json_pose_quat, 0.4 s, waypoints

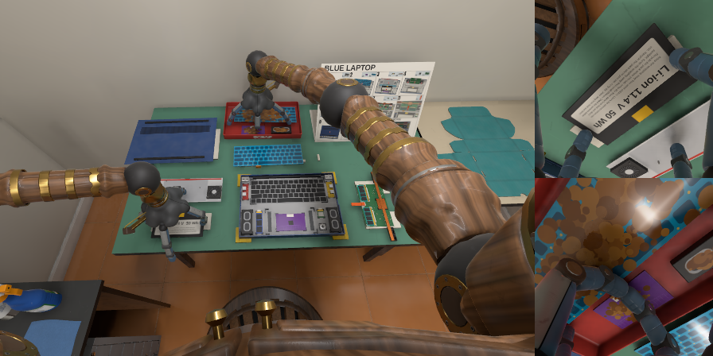R 875 -105 15, -2 4 -100, -99 16 3, 0, tips 0 -7 161, 136 0 163, 0 8 161, -122 0 173. L 462 228 31, 1 0 -100, 15 99 0, 143, tips 0 83 180, 116 0 177, 0 -80 179, -116 0 177. Base. Head -10 58. Camera 106 -10 816, 52 -9 -85, -17 -98 0
{"right": {"position": [0.875, -0.105, 0.015], "rotation": [0.005, -0.648, 0.761, 0.020], "gripper": 0.000, "thumb": [0.000, -0.007, 0.161], "index": [0.136, 0.000, 0.163], "middle": [0.000, 0.008, 0.161], "ring": [-0.122, 0.000, 0.173]}, "left": {"position": [0.462, 0.228, 0.031], "rotation": [0.003, 0.073, 0.997, 0.001], "gripper": 0.143, "thumb": [0.000, 0.083, 0.180], "index": [0.116, 0.000, 0.177], "middle": [0.000, -0.080, 0.179], "ring": [-0.116, 0.000, 0.177]}, "base": [0.000, 0.000, 0.000], "head": [-0.175, 1.013]}

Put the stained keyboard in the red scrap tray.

{"right": {"position": [0.874, -0.105, 0.016], "thumb": [0.000, 0.007, 0.148], "index": [0.137, 0.000, 0.163], "middle": [0.000, -0.015, 0.139]}, "left": {"rotation": [0.003, 0.073, 0.997, 0.003], "gripper": 0.127, "thumb": [0.000, 0.051, 0.176], "middle": [0.000, -0.033, 0.171]}}
